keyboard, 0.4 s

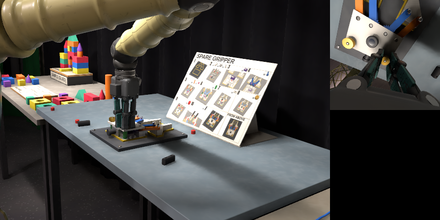R -122 336 1143, 0 100 0, 71 0 -70, 19. Base. Camera 408, 1 25 97, 100 -2 0

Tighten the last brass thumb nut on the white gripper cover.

> e43 x19
